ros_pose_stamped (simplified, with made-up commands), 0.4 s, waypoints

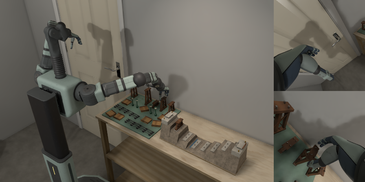R 647 -353 972, 0 0 -100, 100 -7 0, 65, tips 13 1 105, 20 79 106, 5 77 105, -8 34 56. L 482 326 1309, 0 0 -100, -100 0 0, 81, tips 13 10 103, 18 -89 104, 3 -89 105, -11 -90 102. Base. Camera -828 -1264 2092, 67 53 -52, 59 -81 -6
right_pose: {position: {x: 0.6473, y: -0.3531, z: 0.9716}, orientation: {x: -0.731, y: -0.682, z: 0.000, w: 0.000}}
right_gripper: {position: 0.0648}
right_thumb: {thumb_x: 0.0127, thumb_y: 0.0005, thumb_z: 0.1046}
right_index: {index_x: 0.0196, index_y: 0.0786, index_z: 0.1058}
right_middle: {middle_x: 0.0053, middle_y: 0.0772, middle_z: 0.1054}
right_ring: {ring_x: -0.0083, ring_y: 0.0339, ring_z: 0.0556}
left_pose: {position: {x: 0.4821, y: 0.3263, z: 1.3092}, orientation: {x: 0.707, y: -0.707, z: 0.000, w: 0.000}}
left_gripper: {position: 0.0806}
left_thumb: {thumb_x: 0.0126, thumb_y: 0.0103, thumb_z: 0.1033}
left_index: {index_x: 0.0178, index_y: -0.0890, index_z: 0.1043}
left_middle: {middle_x: 0.0033, middle_y: -0.0895, middle_z: 0.1053}
left_ring: {ring_x: -0.0106, ring_y: -0.0901, ring_z: 0.1021}
base: {forward: 0.0000, left: 0.0000, turn_left: 0.000}

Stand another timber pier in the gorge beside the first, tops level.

right_pose: {position: {x: 0.6474, y: -0.3529, z: 0.9588}, orientation: {x: -0.731, y: -0.682, z: -0.002, w: -0.004}}
right_gripper: {position: 0.0538}
right_thumb: {thumb_x: 0.0126, thumb_y: 0.0065, thumb_z: 0.1046}
right_index: {index_x: 0.0196, index_y: 0.0741, index_z: 0.1057}
right_middle: {middle_x: 0.0053, middle_y: 0.0696, middle_z: 0.1054}
right_ring: {ring_x: -0.0084, ring_y: 0.0334, ring_z: 0.0557}
left_pose: {position: {x: 0.4824, y: 0.3262, z: 1.3091}, orientation: {x: 0.707, y: -0.707, z: 0.000, w: 0.001}}
